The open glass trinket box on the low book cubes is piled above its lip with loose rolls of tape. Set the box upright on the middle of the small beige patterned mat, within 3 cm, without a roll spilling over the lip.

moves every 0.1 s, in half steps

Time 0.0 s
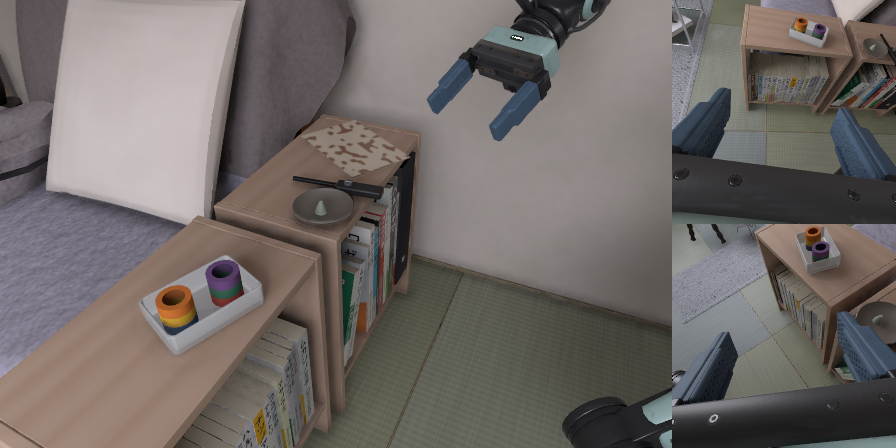C537 R538570398432553449440501580094e586466410 L545553277428550548556500583094e609452239

hold
R495502497
R486504494500500500460
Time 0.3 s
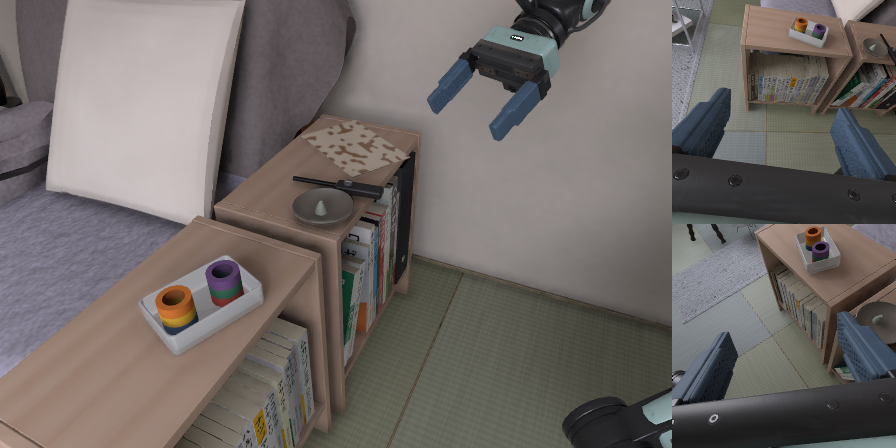C537 R538570398432553449440501580094e586467410 L545553277428550548556500583094e609452239

R467508484501498498460
R445512474503498497460
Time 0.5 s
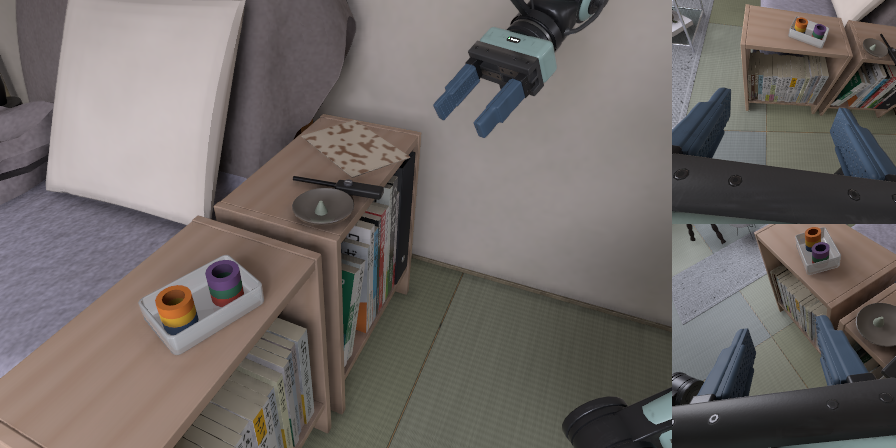C537 R537570398432553449440501580058e586467410 L545553277428550548556500583094e609452239

R419516462505496495460
R398522454505496495479
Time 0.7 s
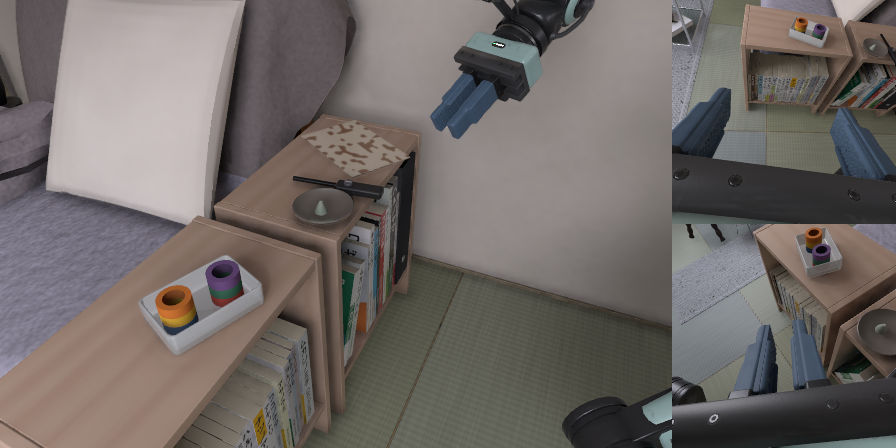C537 R530572395434555449439500579014e583468409 L545553277428550548556500583094e609452238

R384524447505494495500
R376526443507494494500
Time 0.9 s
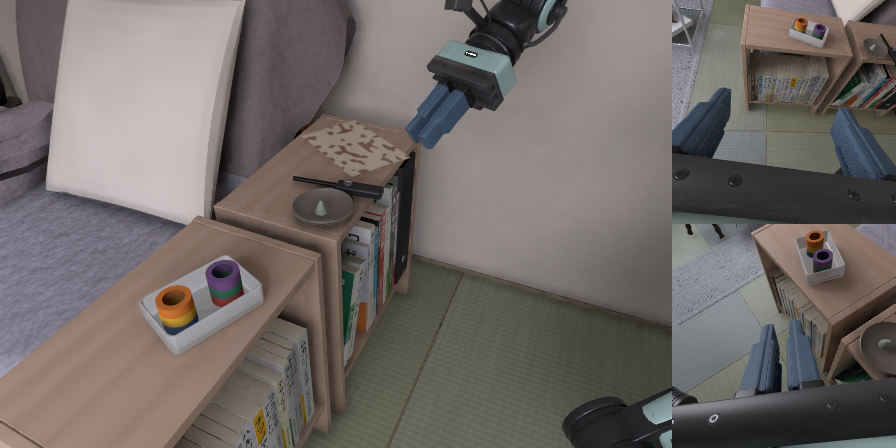C537 R521574390436557449438501578012e579470407 L545553277428550548556500583094e609452238

R376526443507494494500
R376528441507496494500
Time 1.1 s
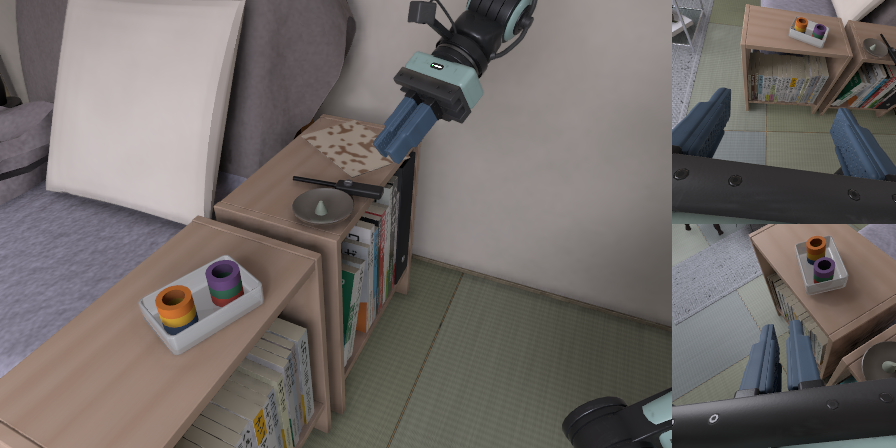C537 R510576386438559448436500577012e575473406 L545553277428550548556500583094e609452239

R376528443507496494500
R374528442507496494500
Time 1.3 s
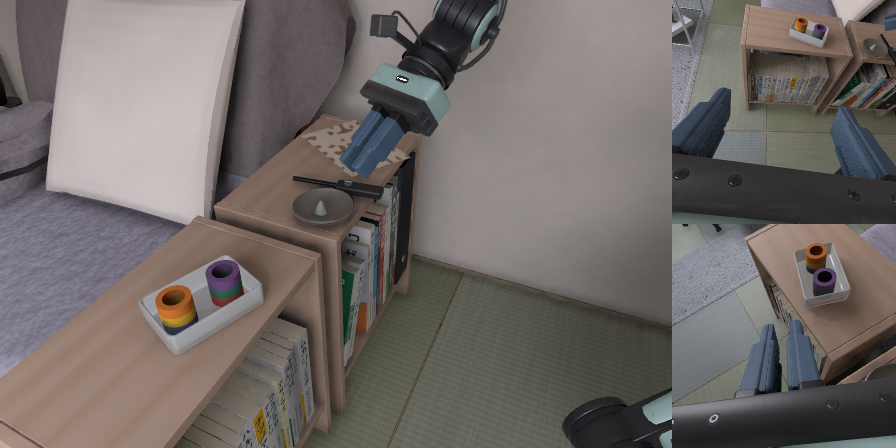C537 R500579381440561448435500576012e570477404 L545553277428550548556500583094e609452239

R374526444507496494500
R376526443507494494500
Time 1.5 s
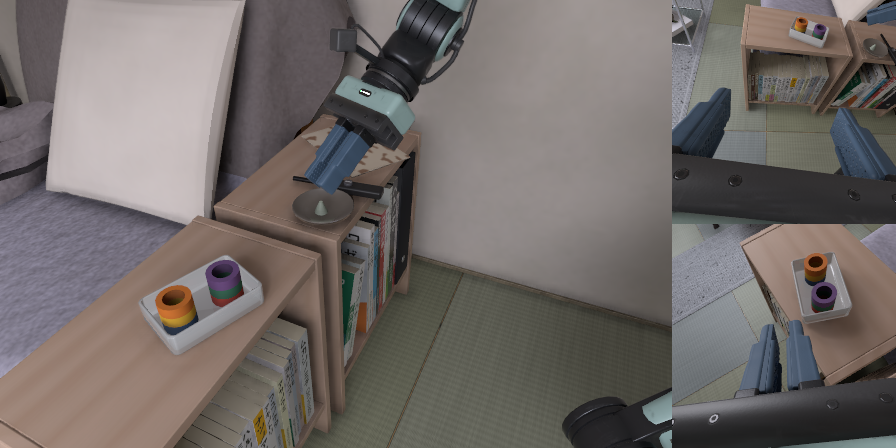C537 R492580377441562449434500576012e564481401 L545553277428550548556500583094e609452239

R384524449507496494500
R398522454507496494500
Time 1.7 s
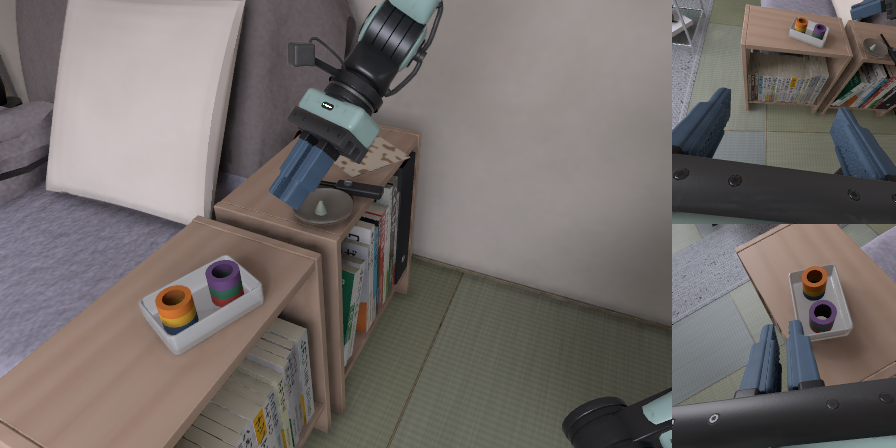C537 R479583371444565449433500574012e559486397 L545553277428550548556500583094e609452239

R422518466
R445512476503498497500
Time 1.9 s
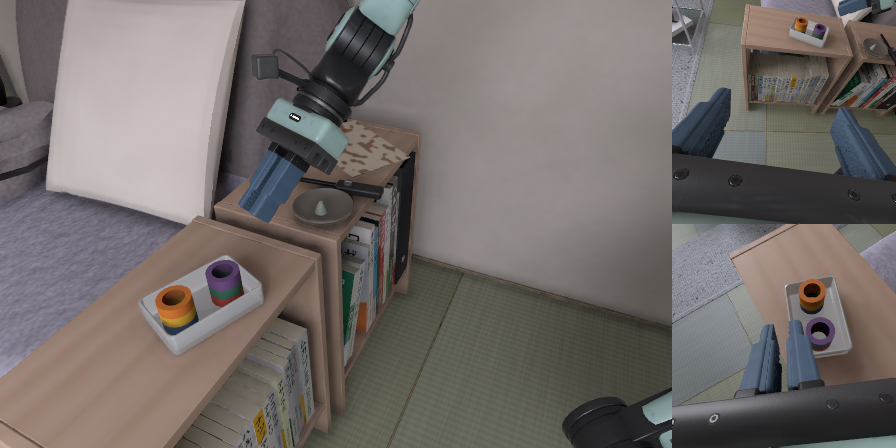C537 R472585368445566449432500573012e554490392 L545553277428550548556500583094e609452239

R470506488
R486502494
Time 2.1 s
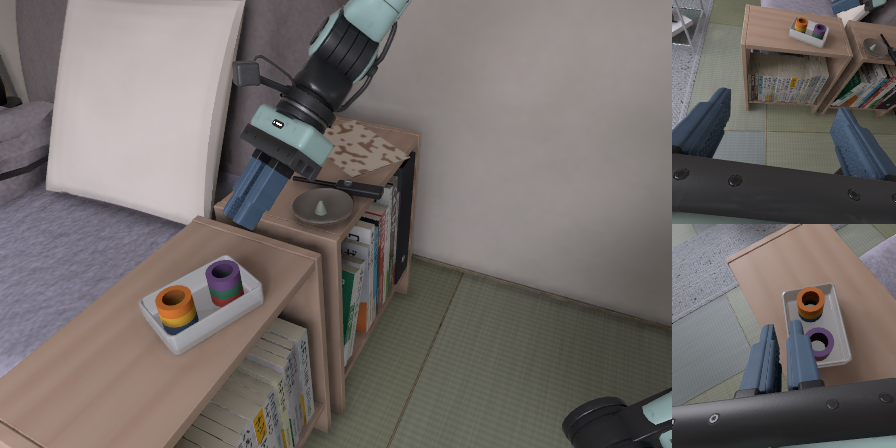C537 R468585366446567449432500573012e552493390 L545553277428550548556500583094e609452239

hold
hold
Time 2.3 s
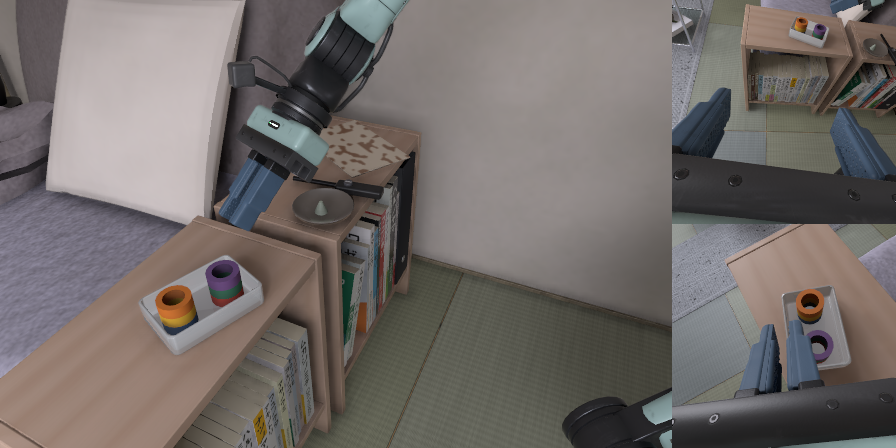C537 R468585366446567449432500573012e552493390 L545553277428550548556500583094e609452238

R500500500
hold
R500502500
R497508497
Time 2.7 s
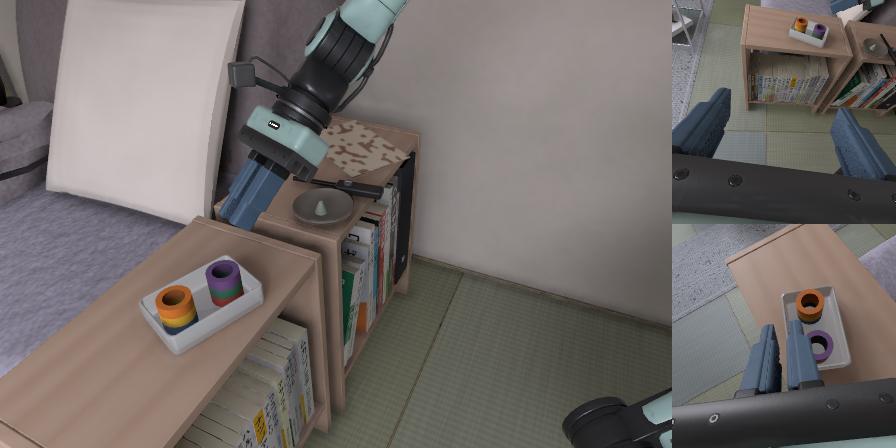C537 R468586366446567449432500573012e552493390 L545553277428550548556500583094e609452239

R493520491
R487538483
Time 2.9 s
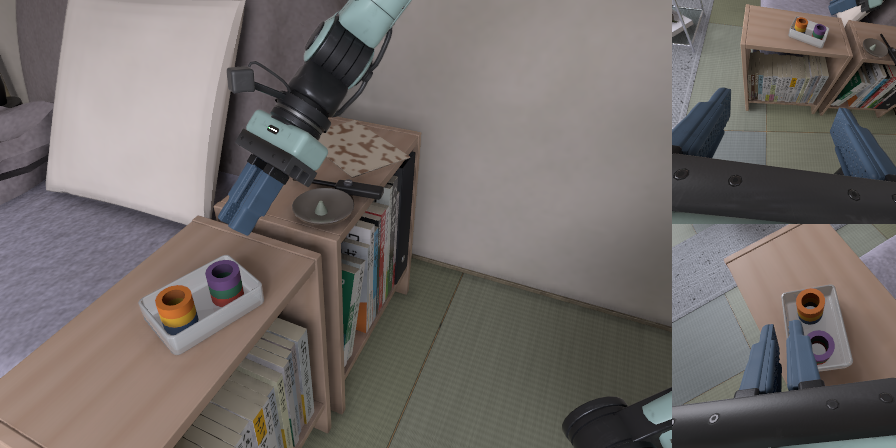C537 R467587365446567449432500573012e552494390 L545553277428550548556500583094e609452239

R480556474
R476574467
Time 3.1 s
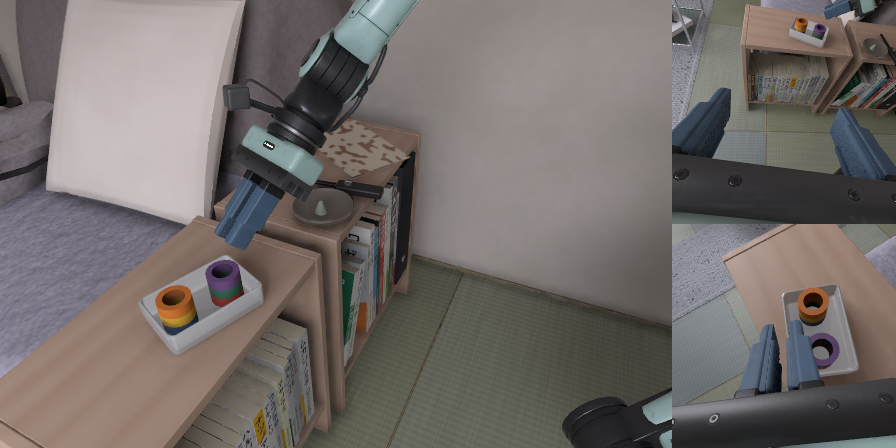C537 R465592363446567449432500573012e550498389 L545553277428550548556500583094e609452239

R471582464
R472586466
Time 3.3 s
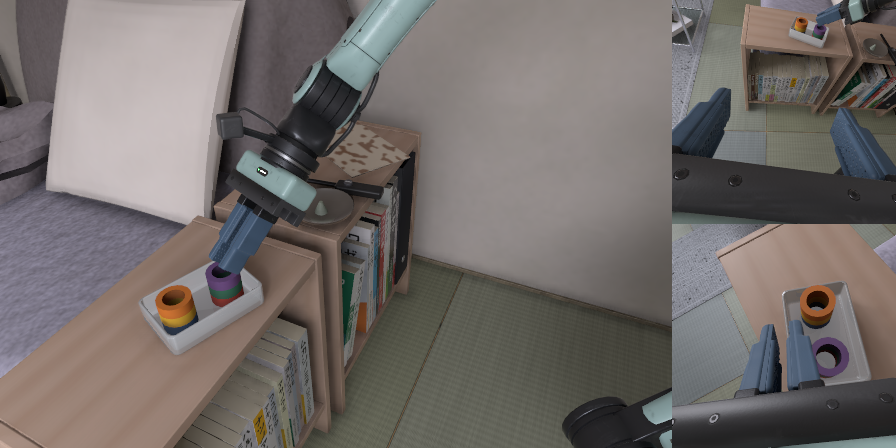C537 R463599360446567449432500573012e548505387 L545553277428550548556500583094e609452238

R471580469
R475568476
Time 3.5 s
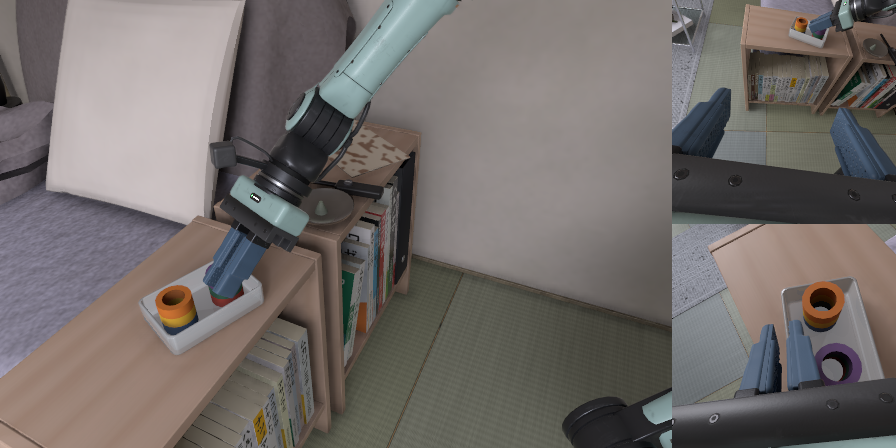C537 R461606357446567449432500573012e546512384 L545553277428550548556500583094e609452239

R480554481
R486540485
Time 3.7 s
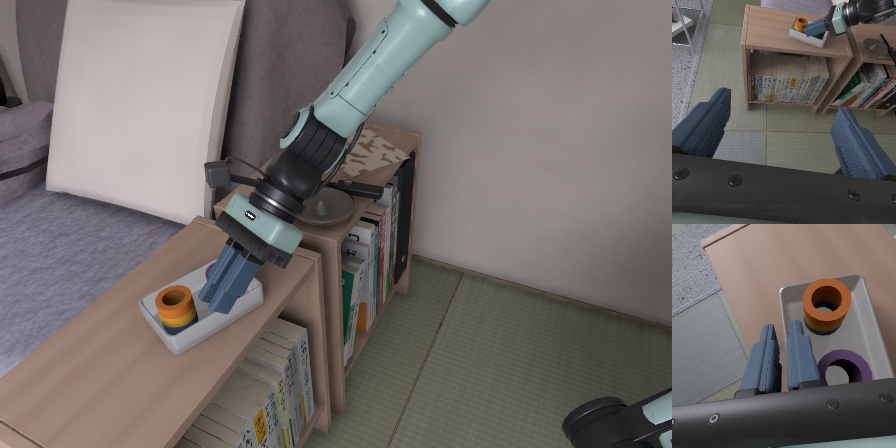C537 R459610356446567449432500573012e545518382 L545553277428550548556500583094e609452239

R489528489
R492516494
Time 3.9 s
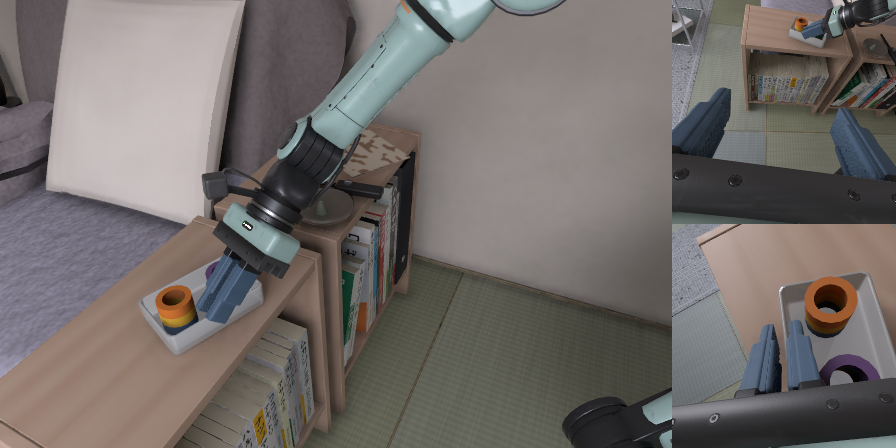C537 R458613355446567449432500573012e545522381 L545553277428550548556500583094e609452239

R498508499
hold
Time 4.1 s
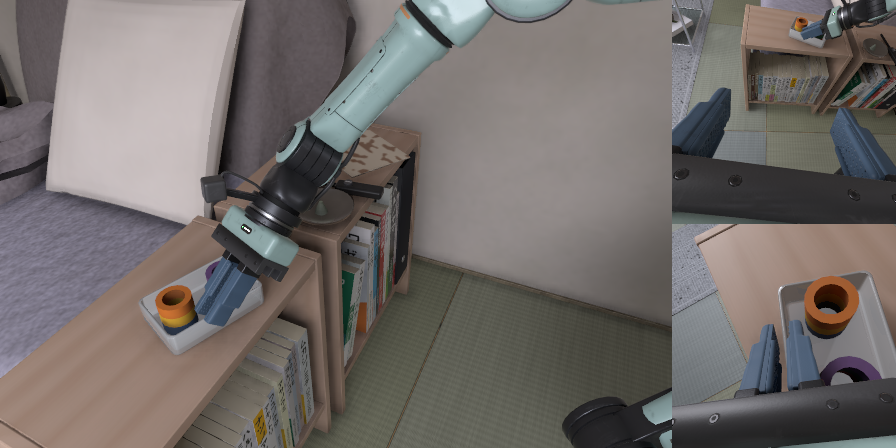C537 R458613355446567449432500573012e545523380 L545553277428550548556500583094e609452238

R500500500500502500488
hold
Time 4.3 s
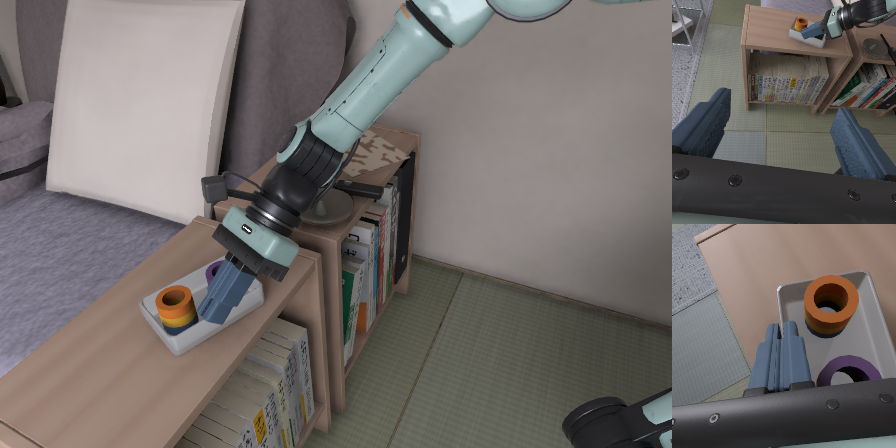C537 R458613355446567450432500573003e545523380 L545553277428550548556500583094e609452238

R500500500
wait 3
R501494502
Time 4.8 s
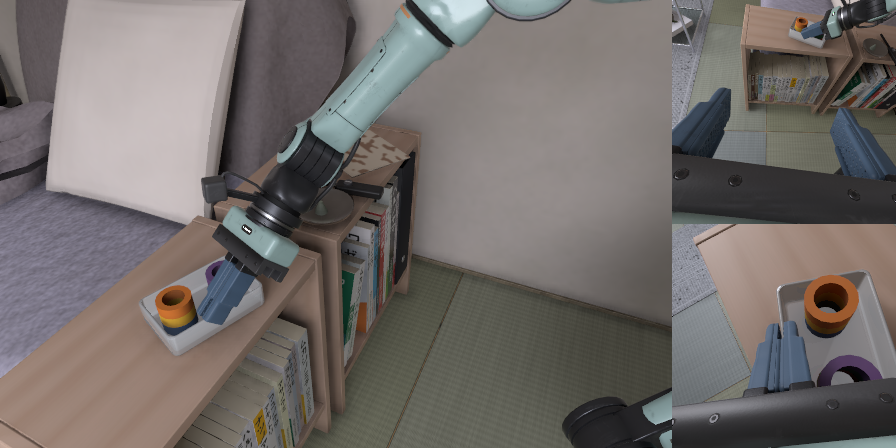C537 R458613355445567450432500574003e545523380 L545553277428550548556500583094e609452239

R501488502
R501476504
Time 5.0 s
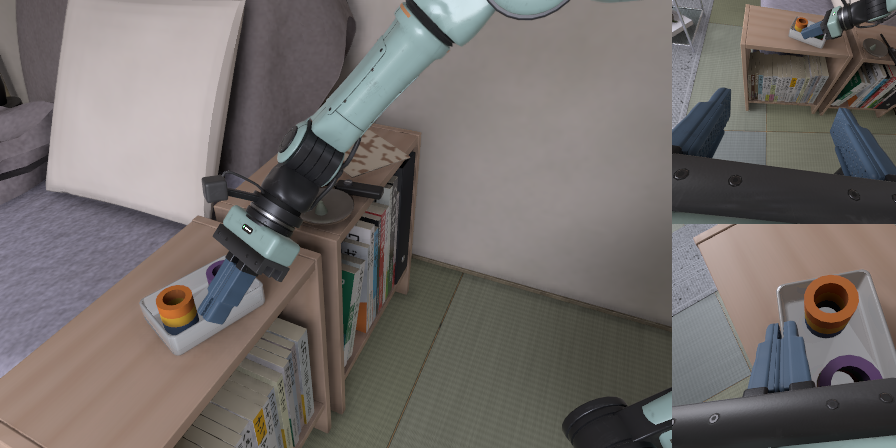C537 R458613355446567450432500574003e545523380 L545553277428550548556500583094e609452239

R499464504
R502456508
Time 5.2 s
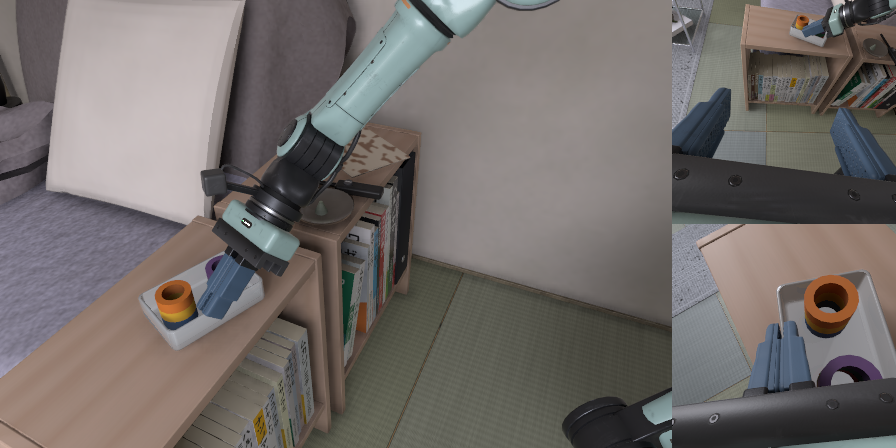C537 R458610355446567450432500574004e545520381 L545553277428550548556500583094e609452238

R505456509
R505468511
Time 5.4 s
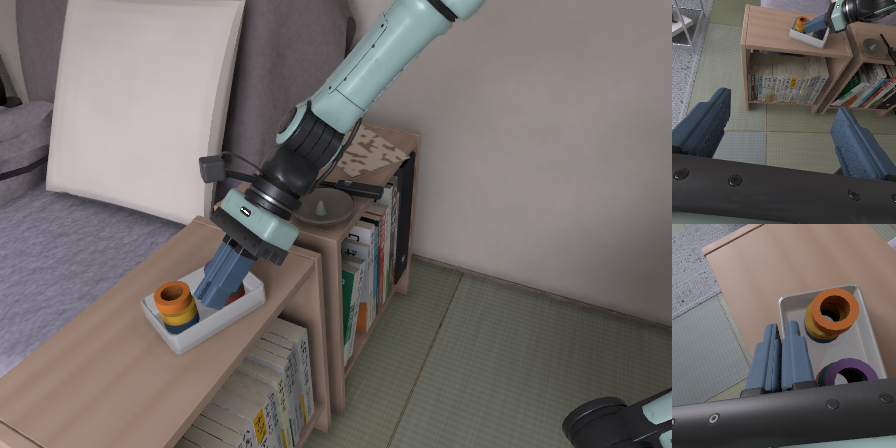C537 R458606356445567450433500574000e545516382 L545553277428550548556500583094e609452238

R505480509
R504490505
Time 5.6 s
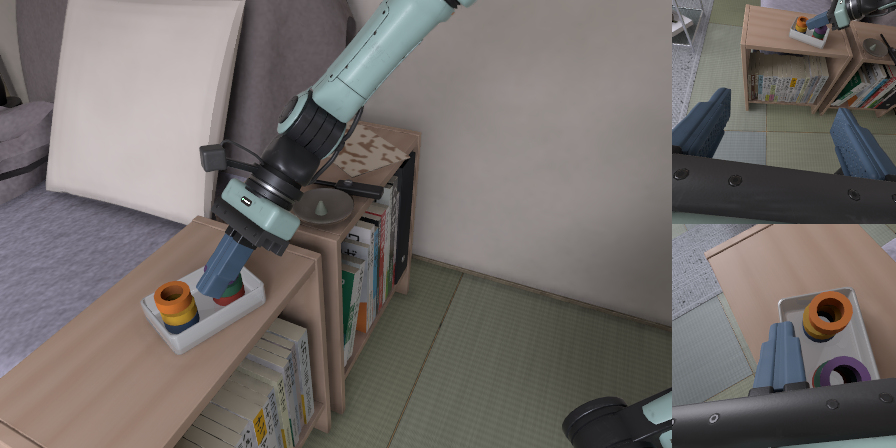C537 R459604357445567450432500574000e546514383 L545553277428550548556500583094e609452239

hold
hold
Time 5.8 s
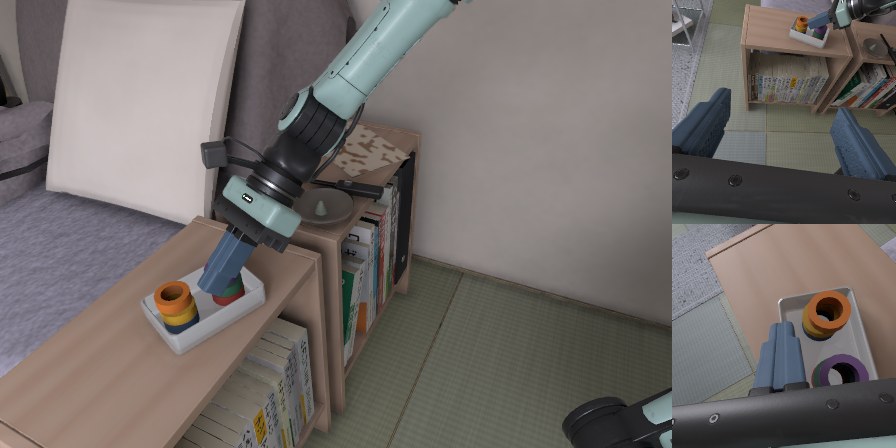C537 R459604357445567450432500574000e546513383 L545553277428550548556500583094e609452239

R500500500500500500513
R501504498
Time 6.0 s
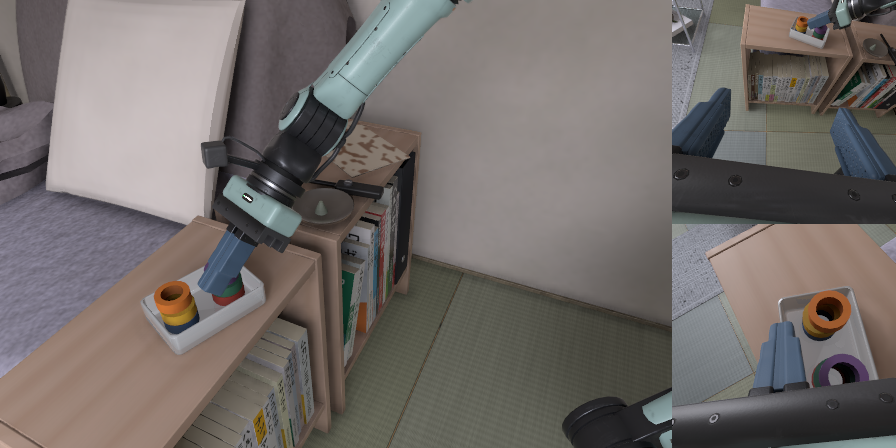C537 R459604357445567450432500574000e546513383 L545553277428550548556500583094e609452239

R501512496
R502524491
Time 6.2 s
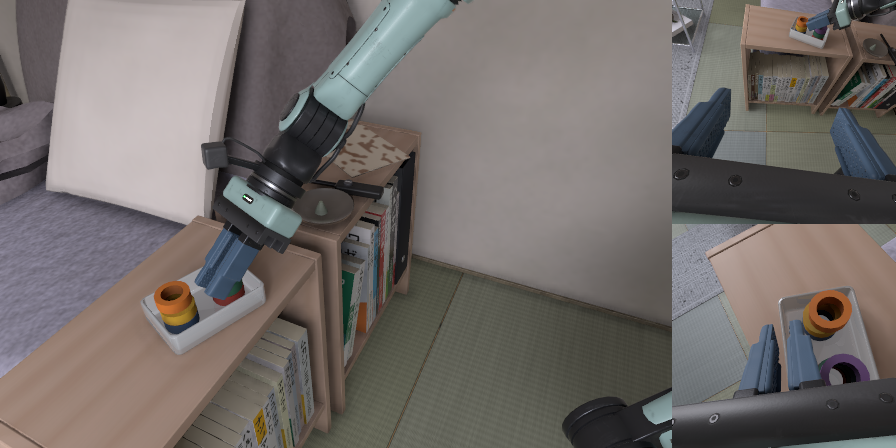C537 R459604357445567450432500574013e546513383 L545553277428550548556500583094e609452239

R499534490
R497538490
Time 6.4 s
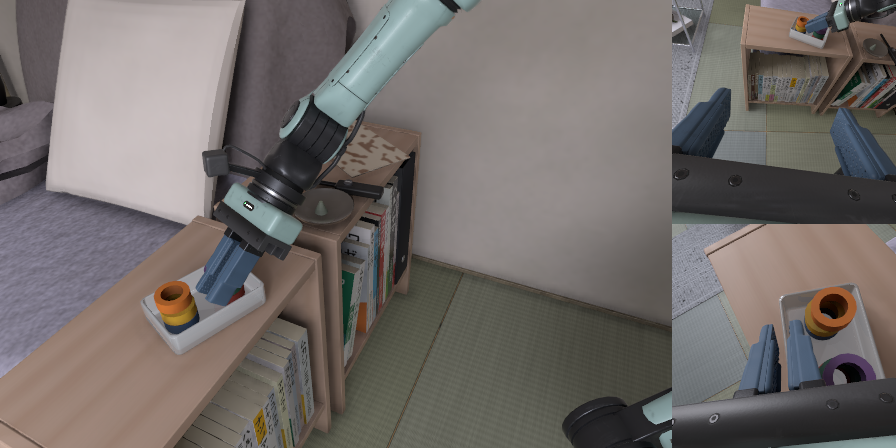C537 R459607356445567450432500574013e545516382 L545553277428550548556500583094e609452239

R496538493
R496532495
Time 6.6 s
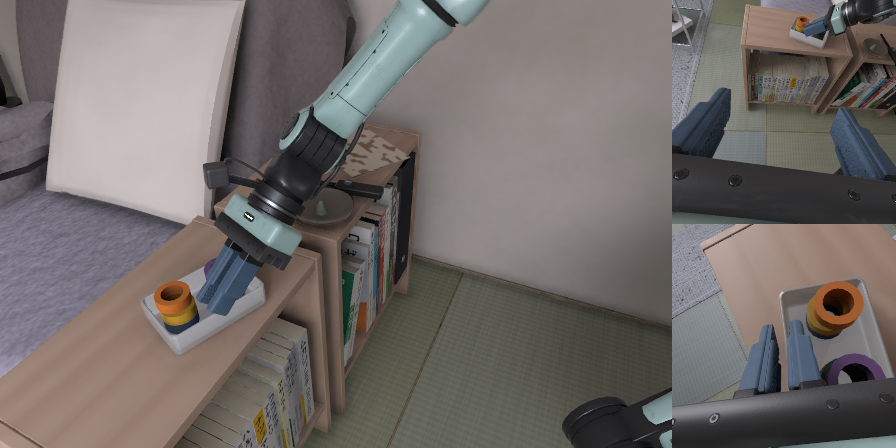C537 R459610355445567450432500574013e545519382 L545553277428550548556500583094e609452238

R497524497
hold
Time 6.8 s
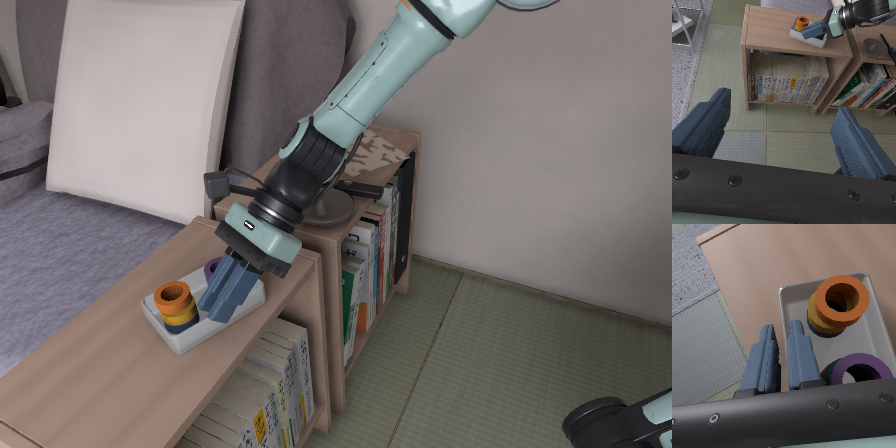C537 R459612355445567450432500574013e545522381 L545553277428550548556500583094e609452238

hold
R500502500
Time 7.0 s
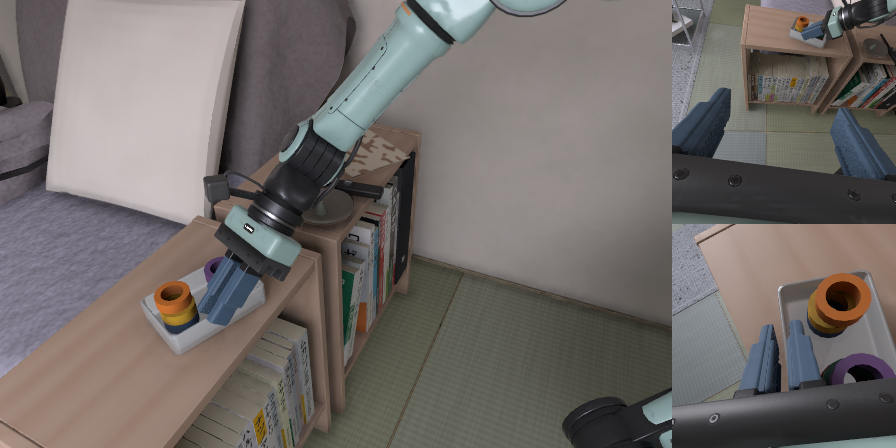C537 R459613355445567450432500574013e545522381 L545553277428550548556500583094e609452238

R500500500500500500487
hold
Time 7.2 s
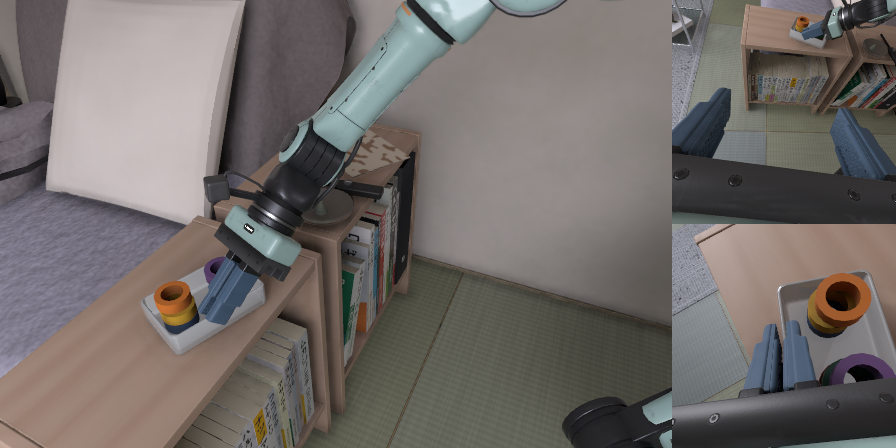C537 R458613355445567450432500574003e545522381 L545553277428550548556500583094e609452238

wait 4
R500496500
R500490500
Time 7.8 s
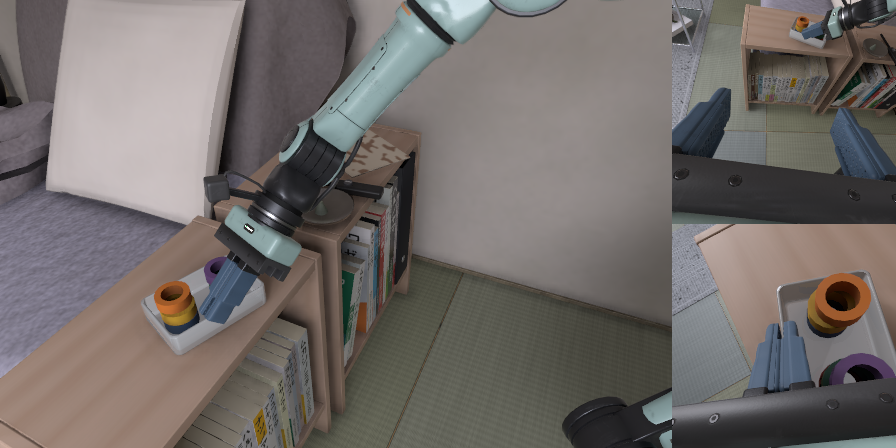C537 R459613355445567450432500574003e545522381 L545553277428550548556500583094e609452239

R501476502
R501464504
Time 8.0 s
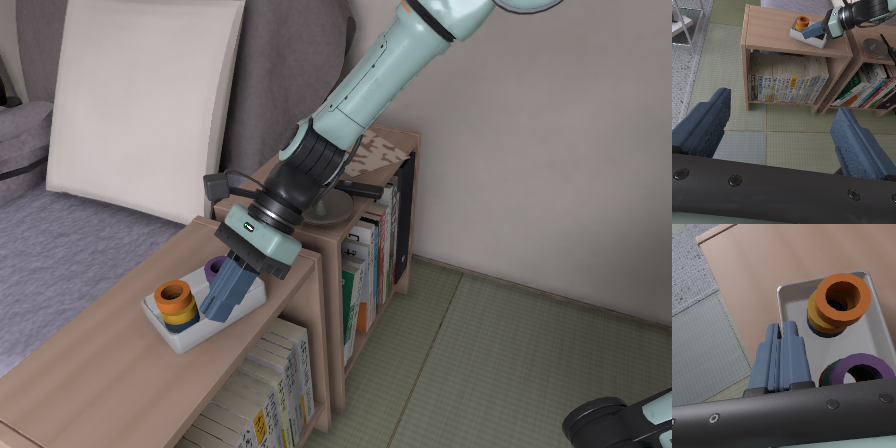C537 R459612355446567450432501574003e545521381 L545553277428550548556500583094e609452239

R502456508
R503456512501500502500
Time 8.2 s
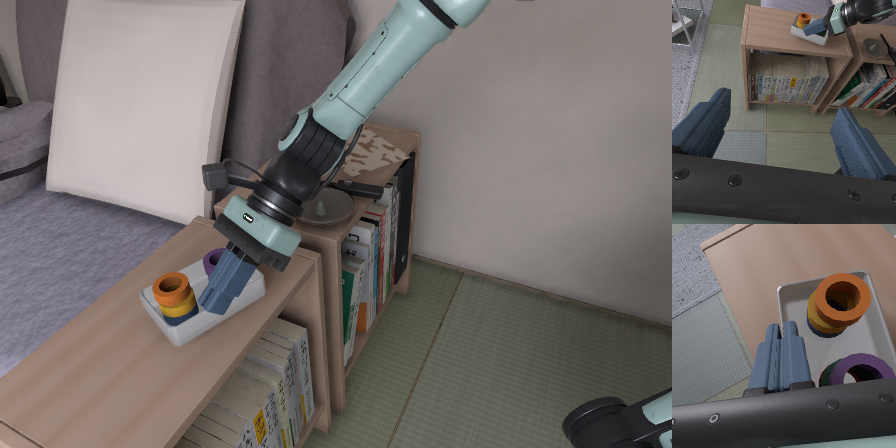C537 R459610355446567450432501574003e545518382 L545553277428550548556500583094e609452238

R504464513
R505474511
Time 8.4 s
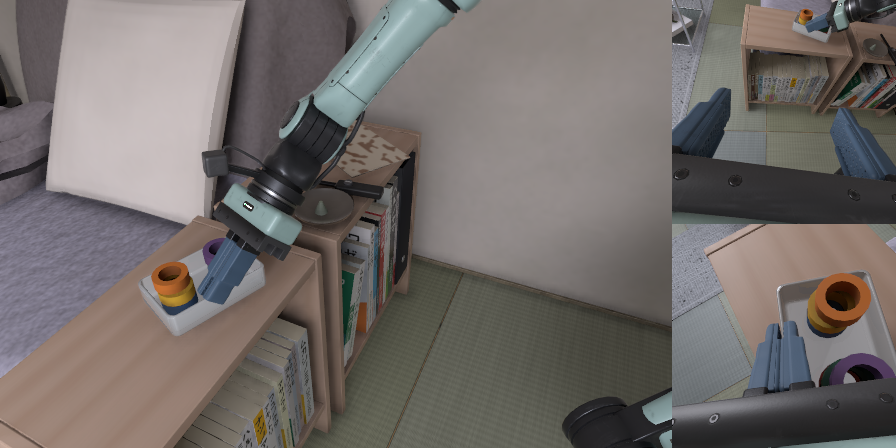C537 R459606356445567450432500574003e546514383 L545553277428550548556500583094e609452238

hold
hold
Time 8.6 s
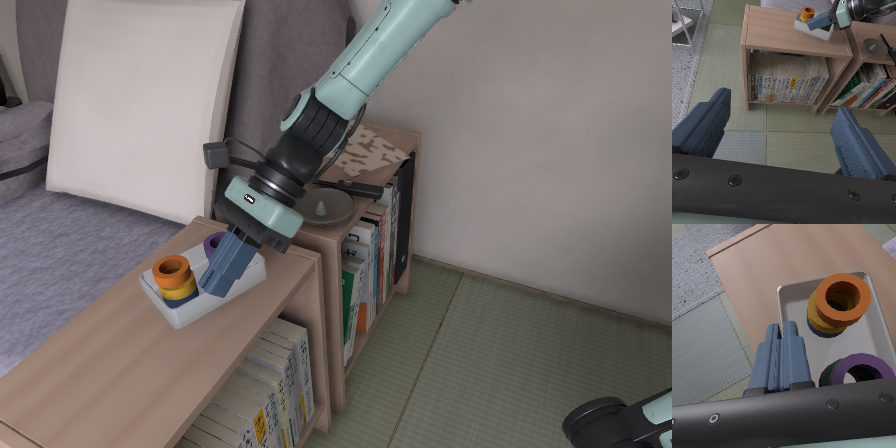C537 R460604357445567450432500574003e546513384 L545553277428550548556500583094e609452238

hold
hold
R502494506
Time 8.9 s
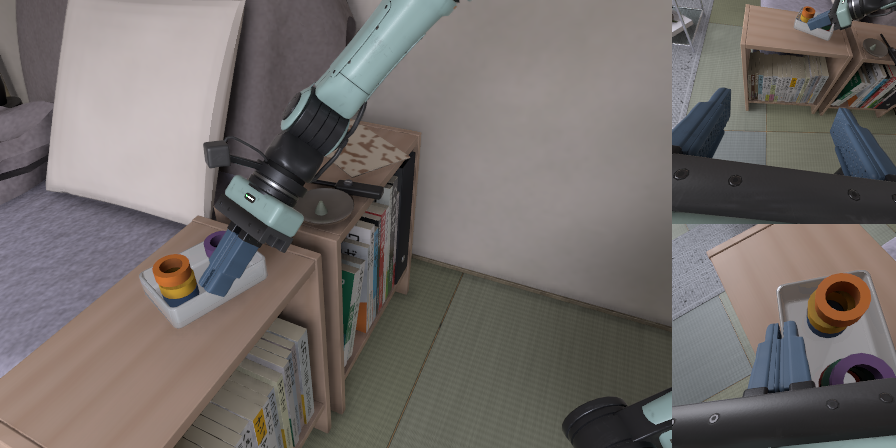C537 R460604357445567450432500574003e546513384 L545553277428550548556500583094e609452239

R504490515501502502500
R511482532501506502500
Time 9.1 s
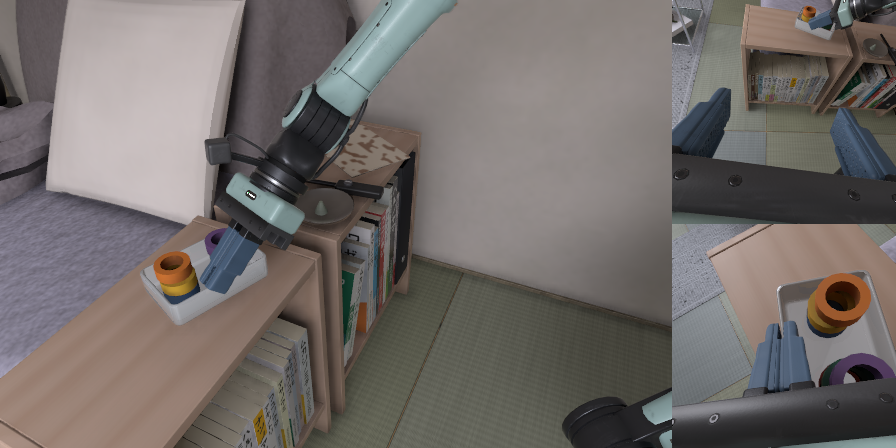C537 R460603358445567450433500574003e546512384 L545553277428550548556500583094e609452239

R518478549501510502500
R528476571500514500500
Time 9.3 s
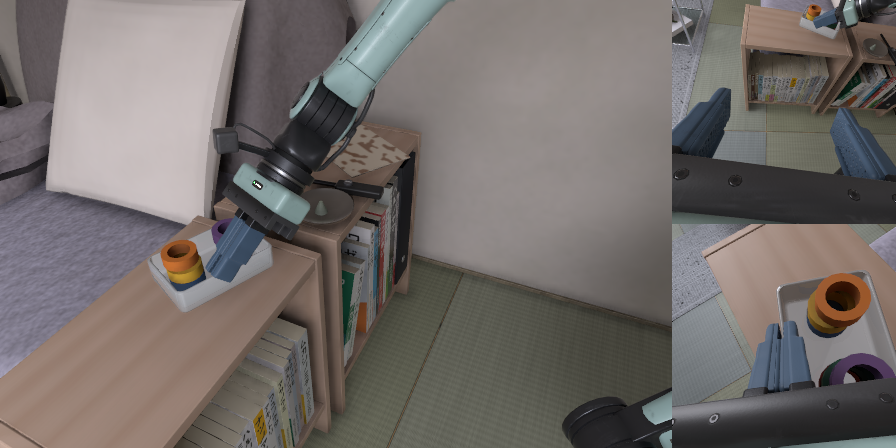C537 R462601363443567452435500576003e547510387 L545553277428550548556500583094e609452239

R535476590500516500500
R543484610500520500500
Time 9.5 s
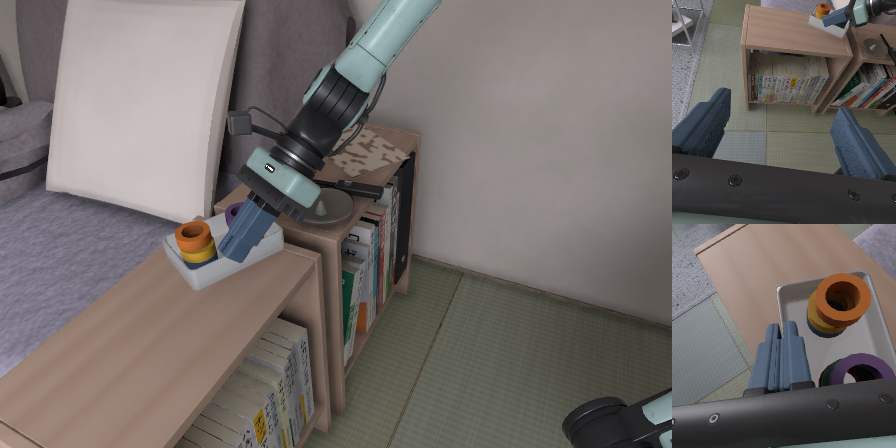C537 R465599370441567454439500579003e550506391 L545553277428550548556500583094e609452239

R547490624500522500500
R551496631500524500500
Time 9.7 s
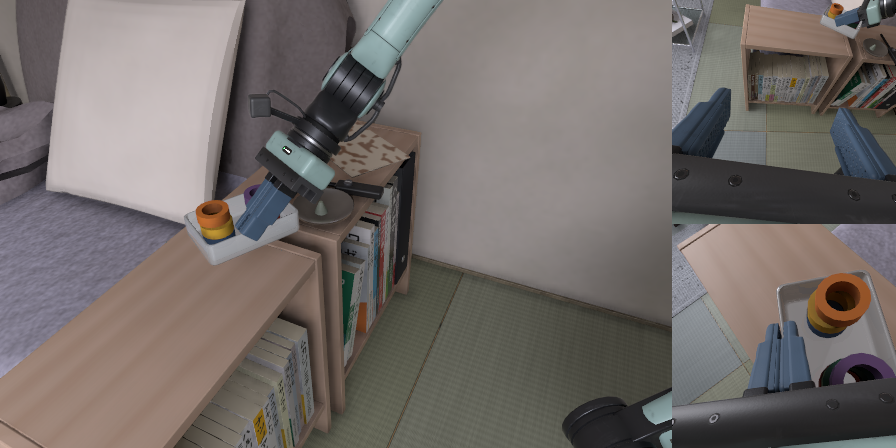C537 R469599381438567458444500583003e553503397 L545553277428550548556500583094e609452239

R552496633500524500500
R552498635502524501500
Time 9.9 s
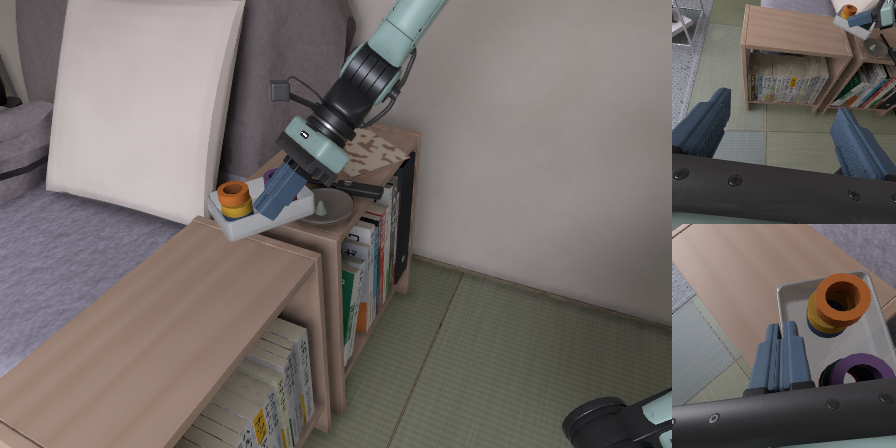C537 R473599392436567463450500587003e556502402 L545553277428550548556500583094e609452238

R552498635502524501500
R552498635502524501500
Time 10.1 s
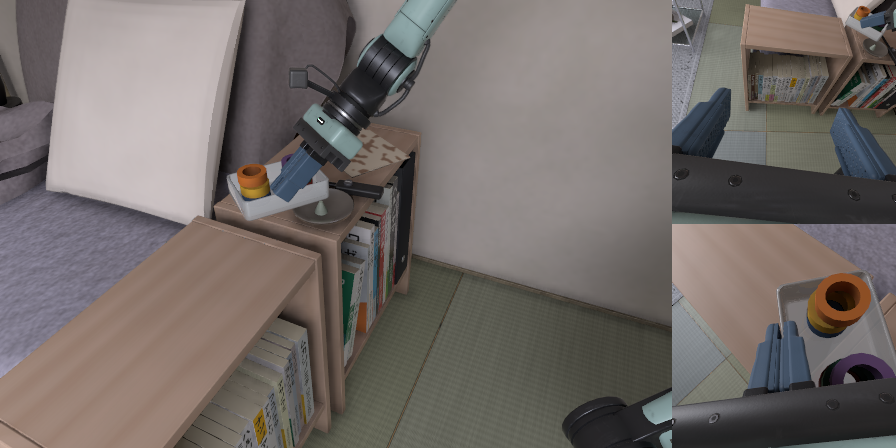C537 R476599400433567467455500589003e560501407 L545553277428550548556500583094e609452238

R552498635500524500500
R554500634500524500500
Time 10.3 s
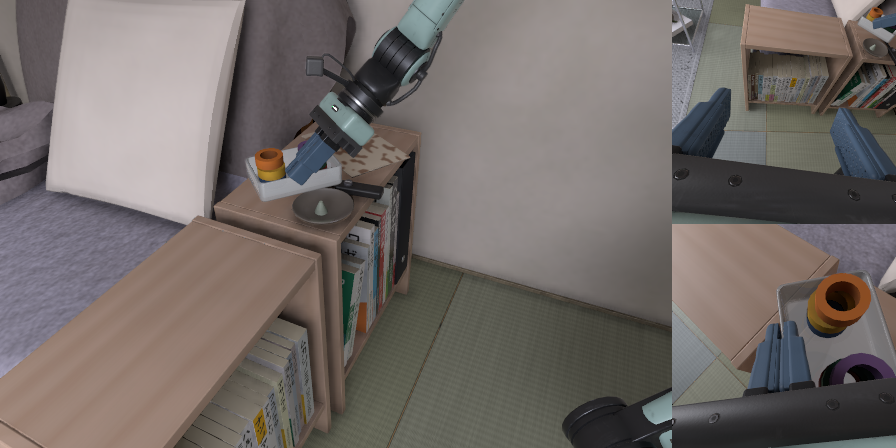C537 R482599414431567472463500593003e563500410 L545553277428550548556500583094e609452239

R554500634500524500500
R554498634500524500500
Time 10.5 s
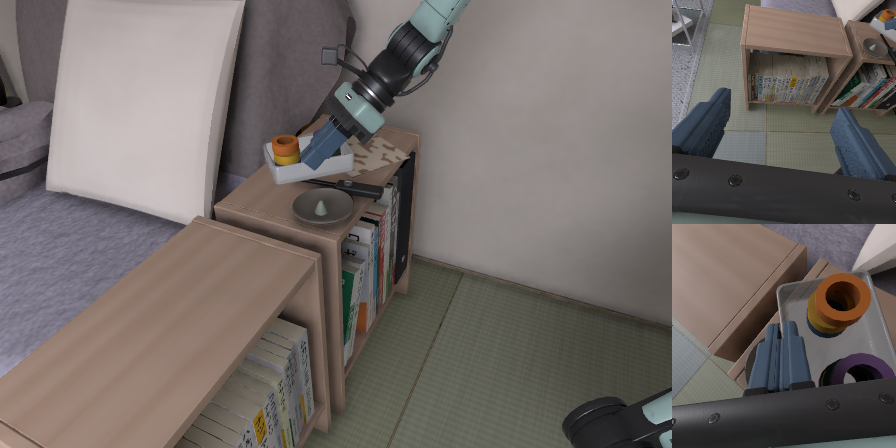C537 R485599423430567476468500595003e567500414 L545553277428550548556500583094e609452239

R552498635502524499500
R554498634502524499500
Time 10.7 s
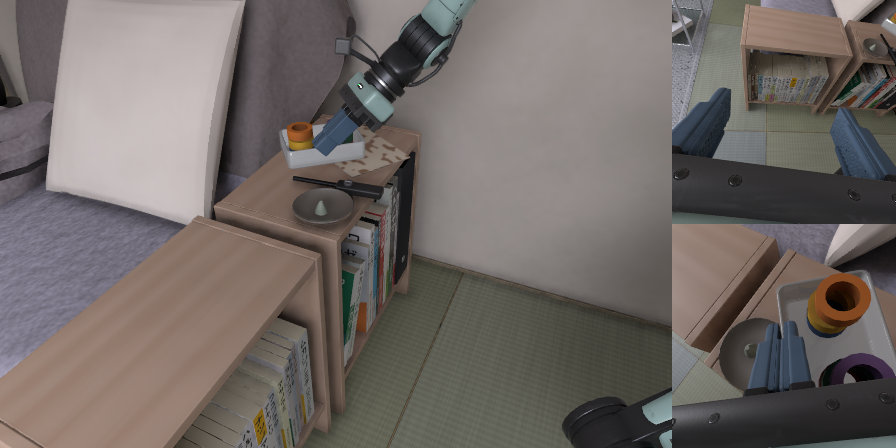C537 R491598437428567482476500597003e569501417 L545553277428550548556500583094e609452239

R552500635502524501500
R553510629501520502500
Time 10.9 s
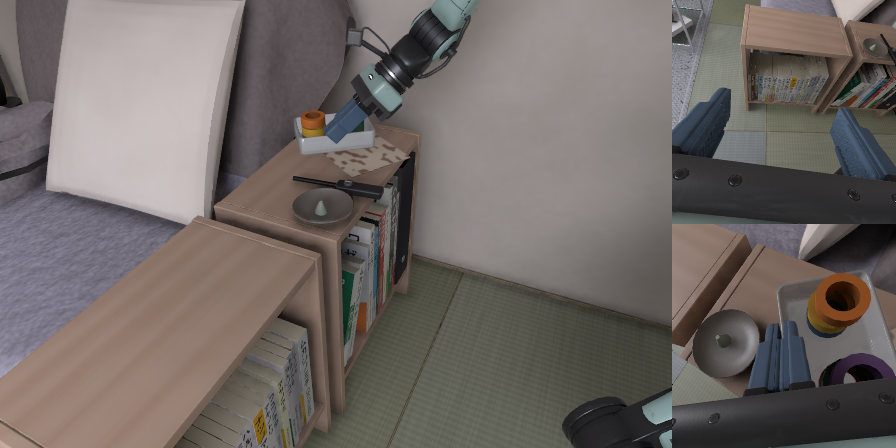C537 R495599448427567487483500599003e572502419 L545553277428550548556500583094e609452238

R549524621501516502500
R540542597
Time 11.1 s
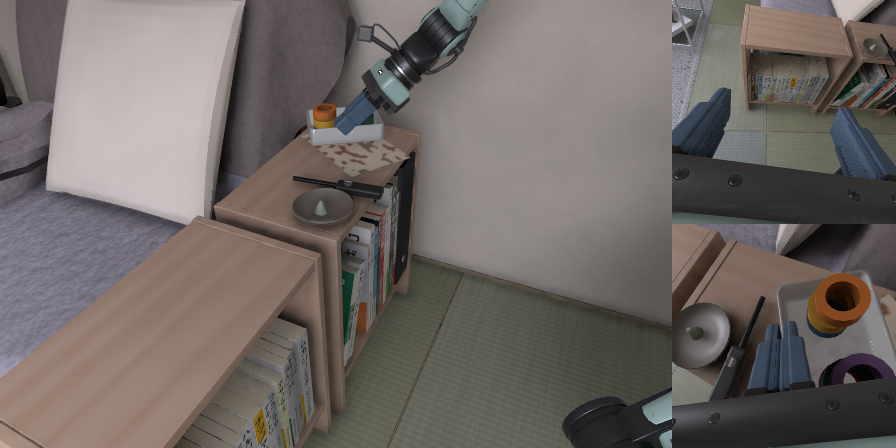C537 R499601458426567490487500599003e574506422 L545553277428550548556500583094e609452238

R530556570
R518556543502502499500
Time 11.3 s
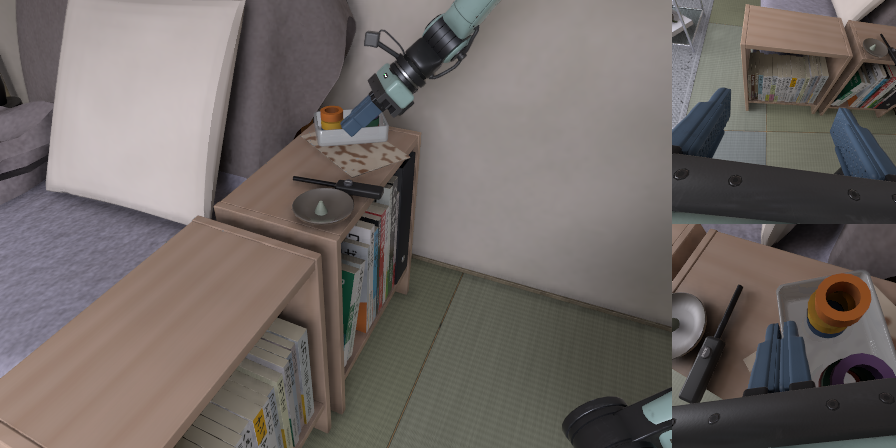C537 R501604462426566491488500599003e576513424 L545553277428550548556500583094e609452238

R511550524
R506536513
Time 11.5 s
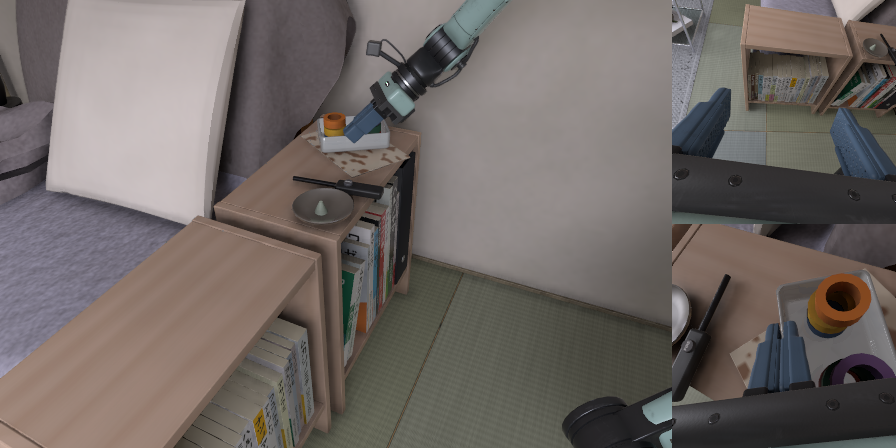C537 R502610465426567491488500599003e577519424 L545553277428550548556500583094e609452238

R504526507
hold
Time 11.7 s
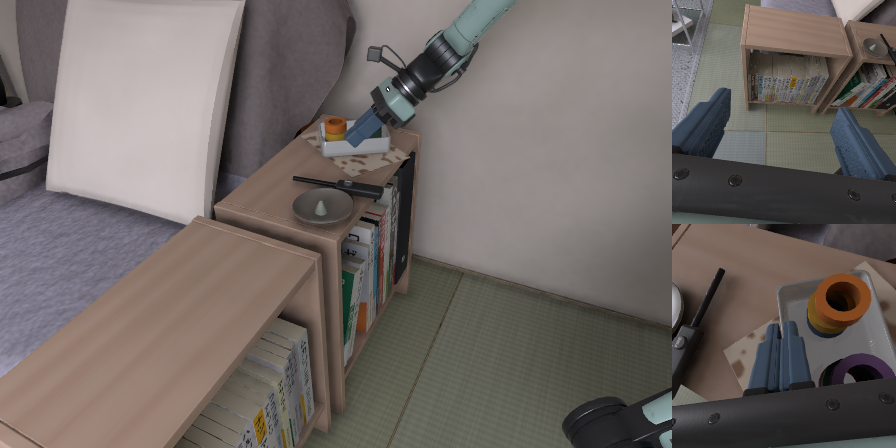C537 R503612466426567491488500599003e577522424 L545553277428550548556500583094e609452238

hold
hold
R499502498498500501510
